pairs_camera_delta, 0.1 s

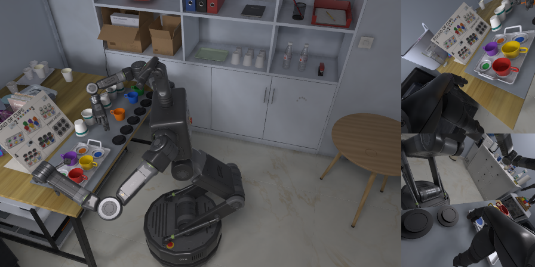R -576 -57 1944, 1 75 66, 41 60 -69, 89, tips 15 -6 124, 24 99 125, 7 98 125, -10 40 66, -21 39 60. L -686 243 1489, 2 75 67, 68 48 -55, 96, tips 15 12 123, 21 -106 124, 4 -106 125, -13 -107 122, -28 -104 102. Base. Camera 2094, -1 -75 -66

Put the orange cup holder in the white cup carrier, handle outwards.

R: position x=+14 y=-38 z=+43 rotation rx=+0.2 ry=+0.7 rz=-0.1 grip=-1 thumb thumb_x=+0 thumb_y=+0 thumb_z=+0 middle middle_x=+0 middle_y=+0 middle_z=+0 ring ring_x=+0 ring_y=+0 ring_z=+0 little little_x=+0 little_y=+0 little_z=+0 | L: position x=+0 y=+0 z=+0
